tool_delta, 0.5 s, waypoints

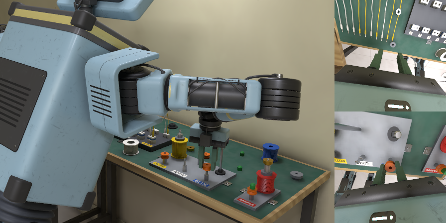R 142 542 1180, 0 100 0, 92 0 -38, 27. L -320 444 1607, -1 100 0, 73 0 -68, 39. Base. Camera 605, 1 30 95, 100 -3 0

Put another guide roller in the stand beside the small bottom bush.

R500500517500500500473 L500500500500500500500 B500500500
